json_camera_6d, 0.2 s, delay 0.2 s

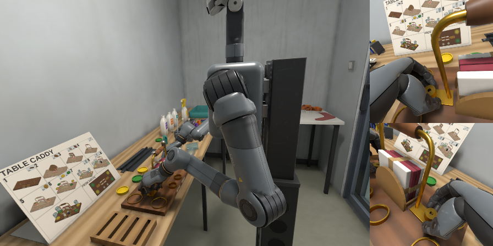R -79 231 1031, 1 100 -7, -100 1 -7, 29, tips 16 24 123, 26 70 124, 6 70 124, -13 42 61. L -147 292 825, -7 82 57, 98 -6 21, 28, tips 18 -25 123, 25 -67 124, 6 -73 125, -14 -42 57. Base. Camera 545, -6 -96 -27
{"right": {"position": [-0.079, 0.231, 1.031], "rotation": [0.068, -0.075, -0.995, -0.998, 0.009, -0.069], "gripper": 0.029, "thumb": [0.016, 0.024, 0.123], "index": [0.026, 0.070, 0.124], "middle": [0.006, 0.070, 0.124], "ring": [-0.013, 0.042, 0.061]}, "left": {"position": [-0.147, 0.292, 0.825], "rotation": [-0.205, -0.569, 0.797, 0.977, -0.063, 0.206], "gripper": 0.028, "thumb": [0.018, -0.025, 0.123], "index": [0.025, -0.067, 0.124], "middle": [0.006, -0.073, 0.125], "ring": [-0.014, -0.042, 0.057]}, "base": [0.000, 0.000, 0.000]}

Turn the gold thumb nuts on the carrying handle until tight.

{"right": {"position": [-0.080, 0.231, 1.034], "rotation": [0.413, -0.133, -0.901, -0.898, 0.108, -0.427], "gripper": 0.020, "thumb": [0.017, 0.028, 0.123], "index": [0.026, 0.066, 0.124], "middle": [0.006, 0.066, 0.124], "ring": [-0.013, 0.040, 0.066]}, "left": {"position": [-0.146, 0.294, 0.823], "rotation": [-0.562, -0.500, 0.659, 0.806, -0.154, 0.571], "gripper": 0.017, "thumb": [0.017, -0.035, 0.122], "index": [0.025, -0.064, 0.124], "middle": [0.006, -0.068, 0.124], "ring": [-0.013, -0.040, 0.064]}, "base": [0.000, 0.000, 0.000]}
